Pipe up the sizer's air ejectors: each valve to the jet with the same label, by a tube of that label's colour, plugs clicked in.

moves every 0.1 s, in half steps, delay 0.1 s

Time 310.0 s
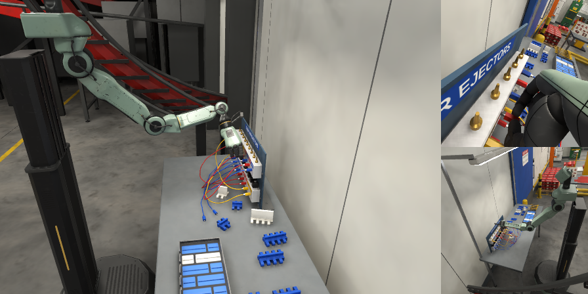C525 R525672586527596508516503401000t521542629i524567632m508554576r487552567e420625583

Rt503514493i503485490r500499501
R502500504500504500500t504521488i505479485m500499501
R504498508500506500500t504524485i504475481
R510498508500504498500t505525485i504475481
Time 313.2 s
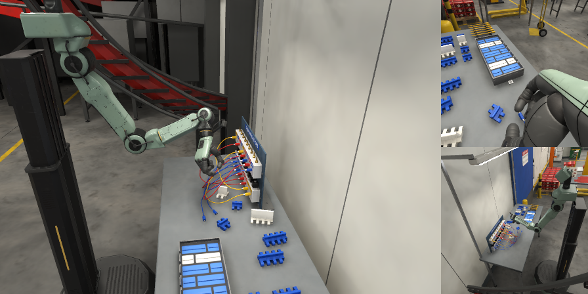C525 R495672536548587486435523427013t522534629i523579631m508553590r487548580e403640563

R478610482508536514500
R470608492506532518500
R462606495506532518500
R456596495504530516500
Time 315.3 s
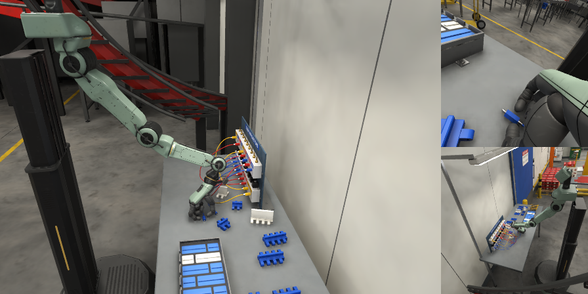C525 R481721524518595476407509464013t522534629i523579631m508553590r487548580e420629557

hold
hold
Rt500501500i500498500
Rt500505500i500495500
hold
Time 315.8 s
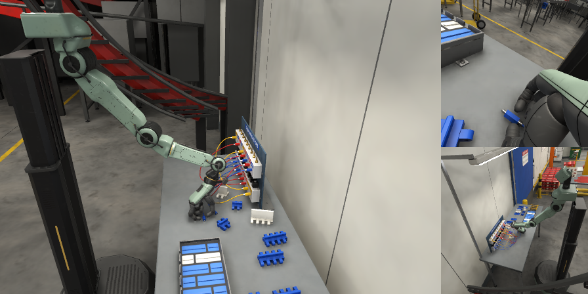C525 R481721524519595476407509463012t522534629i523578631m508553590r487548580e420629557

Ri500495500
Ri501495500
Rt500501500i500495500
Rt500501500i500495500
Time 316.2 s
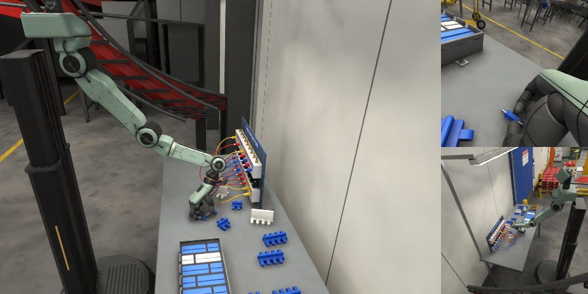C525 R481721524519595476407509463004t522539629i524571631m508553590r487548580e420629557

Rt500503500i500495500
Rt500501499i500498499
Rt501505497i501495496m500500497r500501497
Rt502509495i502492494m500499496r500500496
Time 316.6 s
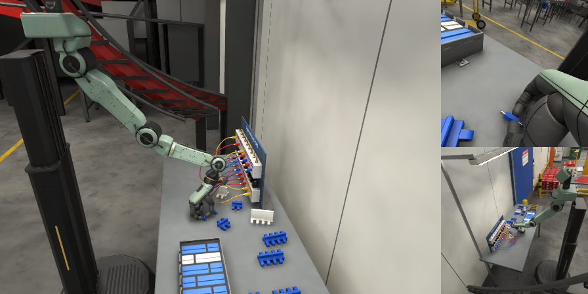C525 R481721524519595476407509463001t522540628i524568630m508553589r487548579e420629557

Rt501507496i501493496
R500496500t501508497m500500496r500500497
R500478500i501493497m500500496r500500497
R498460502500498500500t501509497i501492497m500500496r500500497
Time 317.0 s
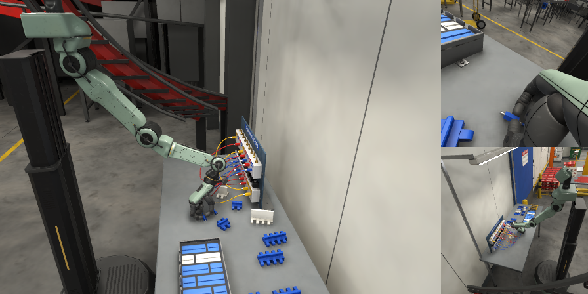C525 R481720524518595476407509463000t522541628i525567630m508552584r487549575e420629557

R484470512500494496500i502491496m500500496r500501497
R468492520500492492500t501510496i502489495m500500496r500501497
R460502523500490490500t501511495m500500496r500501497
R460502525500490488500
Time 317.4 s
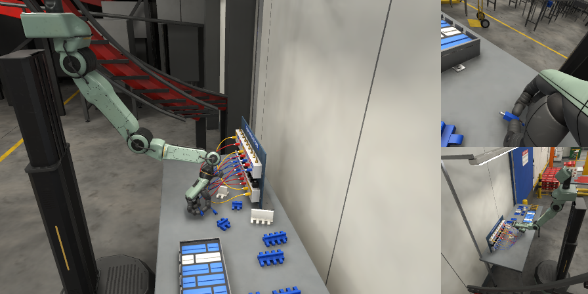C525 R477715527523594477409512459000t522541628i525567631m508552579r487549571e409637558

R458502527500490488500t502511495i502489494m500501498r500501497
R450498529500486490500
R442492533500482490500m500502499r500501498
R438490535500482488500m500501499r500501499
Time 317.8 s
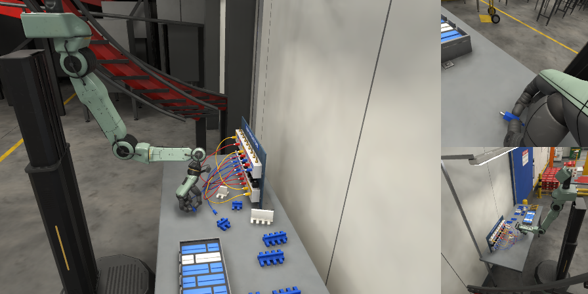C525 R465714535535592481416521449000t522542628i524567631m508554576r487551568e384648561

R435484545500476488500
R435476563500464492500
R437470581500452496500
R447472597498444500500
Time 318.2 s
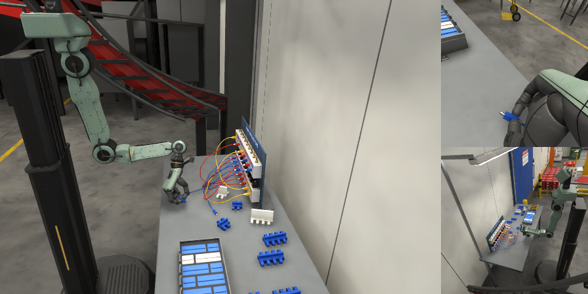C525 R453710546544589489430526433000t522542628i524567631m508554576r487551567e366652561

R461472605496438502500
R474464608496436502500
R489450608496438500500
R507432602498442494500
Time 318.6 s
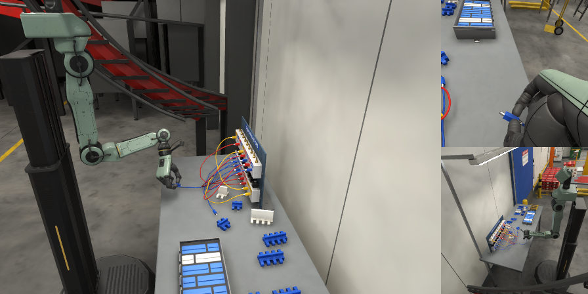C525 R445702569544590507467523408000t522542628i524567631m508554576r487551567e351652557

R523418594500448490500
R535408586502458486500
R549404581502464484500
R565412575500470486500
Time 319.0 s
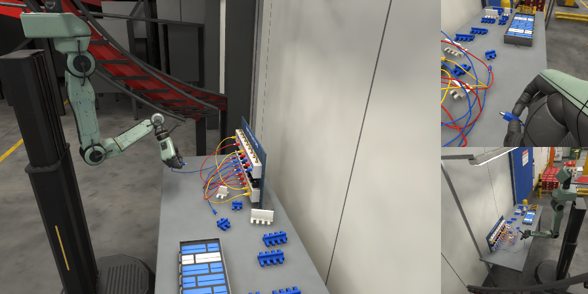C525 R451683590547586522504523403000t522542628i524567631m508554576r487551567e352652557

R583424569498478490500
R601442555494488494500
R615458540492496498500t502509497i502491495r500501500
R620472526490500504500t501506498i501493496m500500499
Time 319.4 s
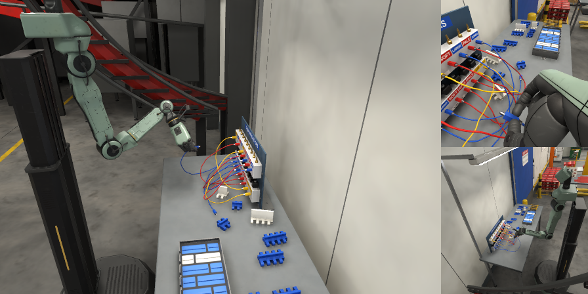C525 R474667604548584525518518403000t522542628i524567631m508554576r487552567e373650573

R618478518490502508500t502508497i502491495
R606490511488504512500t502509496i502490494
R588504509486502516500t502510495i502489493
R576512509486502516500t502511495m500500501
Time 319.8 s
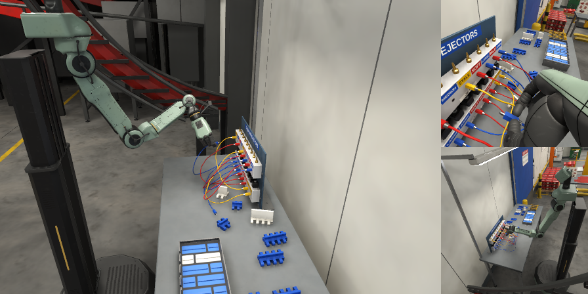C525 R497665607540590516516510402000t522542629i524567631m508554575r487552567e396640585

R572516509488502516500
R566520507490502514500
R562524505492500512500
R552524505496500508500
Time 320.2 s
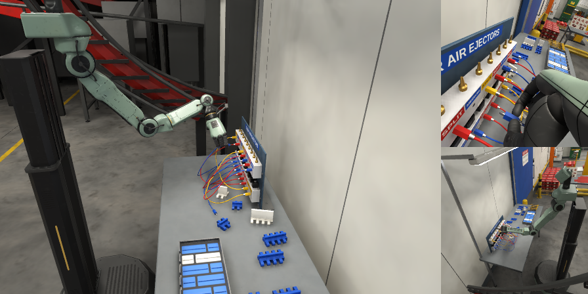C525 R510669608531595509514504401000t522542629i524567631m508554576r487552567e408631591

R540522505
R520514502
R504506498
Rt502509496i502490494
